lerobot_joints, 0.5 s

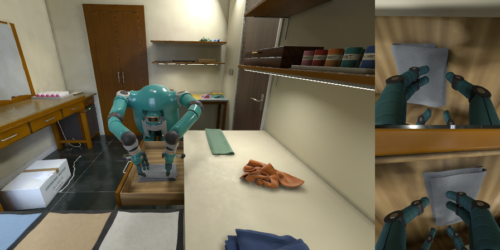R joints 104 20 -54 37 83 -91 -142, 618 14 758, -19 24 -95, -98 0 19, 32, tips 0 -25 145, 12 24 146, -12 24 146. L joints 116 44 -100 56 120 -77 -149, 612 143 756, -20 -12 -97, 98 0 -20, 32, tips 0 25 146, 12 -24 147, -12 -24 146. Torso joints 362. Base. Camera 1428 217 1347, -93 4 -36, 4 100 1
{"right_j1.pos": 104.5, "right_j2.pos": 19.6, "right_j3.pos": -53.9, "right_j4.pos": 37.0, "right_j5.pos": 83.5, "right_j6.pos": -90.9, "right_j7.pos": -142.1, "right_grip.pos": 25, "right_thumb_x.pos": 0.0, "right_thumb_y.pos": -24.8, "right_thumb_z.pos": 145.4, "right_index_x.pos": 11.5, "right_index_y.pos": 24.3, "right_index_z.pos": 146.3, "right_middle_x.pos": -11.5, "right_middle_y.pos": 24.3, "right_middle_z.pos": 146.2, "left_j1.pos": 116.0, "left_j2.pos": 43.8, "left_j3.pos": -100.1, "left_j4.pos": 56.3, "left_j5.pos": 120.3, "left_j6.pos": -77.1, "left_j7.pos": -148.6, "left_grip.pos": 25, "left_thumb_x.pos": 0.0, "left_thumb_y.pos": 25.2, "left_thumb_z.pos": 145.5, "left_index_x.pos": 11.5, "left_index_y.pos": -24.0, "left_index_z.pos": 146.8, "left_middle_x.pos": -11.5, "left_middle_y.pos": -24.2, "left_middle_z.pos": 146.4, "t1.pos": 362.2, "forward.pos": 0.0, "left.pos": 0.0, "turn_left.pos": 0.0}

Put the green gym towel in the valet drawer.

{"right_j1.pos": 105.9, "right_j2.pos": 28.0, "right_j3.pos": -54.8, "right_j4.pos": 56.0, "right_j5.pos": 81.1, "right_j6.pos": -88.7, "right_j7.pos": -132.1, "right_grip.pos": 25, "right_thumb_x.pos": 0.0, "right_thumb_y.pos": -24.8, "right_thumb_z.pos": 145.4, "right_index_x.pos": 11.5, "right_index_y.pos": 24.2, "right_index_z.pos": 146.4, "right_middle_x.pos": -11.5, "right_middle_y.pos": 24.1, "right_middle_z.pos": 146.2, "left_j1.pos": 122.5, "left_j2.pos": 52.1, "left_j3.pos": -99.0, "left_j4.pos": 70.5, "left_j5.pos": 113.8, "left_j6.pos": -71.0, "left_j7.pos": -140.9, "left_grip.pos": 25, "left_thumb_x.pos": 0.0, "left_thumb_y.pos": 25.5, "left_thumb_z.pos": 145.5, "left_index_x.pos": 11.5, "left_index_y.pos": -23.9, "left_index_z.pos": 146.7, "left_middle_x.pos": -11.5, "left_middle_y.pos": -24.6, "left_middle_z.pos": 146.5, "t1.pos": 361.1, "forward.pos": 0.0, "left.pos": 0.0, "turn_left.pos": 0.0}
